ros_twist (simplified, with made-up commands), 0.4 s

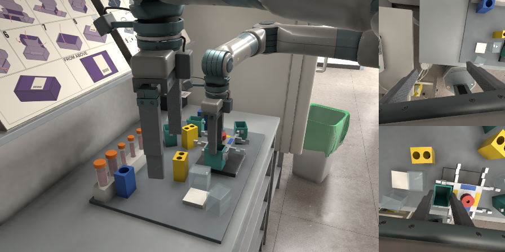R 583 -176 1013, 0 0 -100, -25 -97 0, 43. L 635 204 1231, 0 0 -100, 0 -100 0, 128. Base. Camera 523 620 1484, 15 -88 -45, -99 -16 -2

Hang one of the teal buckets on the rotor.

right_twist: {linear: {x: -0.001, y: 0.000, z: -0.001}, angular: {x: 0.00, y: 0.01, z: 0.00}}
right_gripper: {position: 0.057}
left_twist: {linear: {x: 0.000, y: 0.000, z: 0.000}, angular: {x: 0.00, y: 0.00, z: 0.00}}
left_gripper: {position: 0.128}
cmd_vel: {linear: {x: 0.000, y: 0.000}, angular: {z: 0.000}}
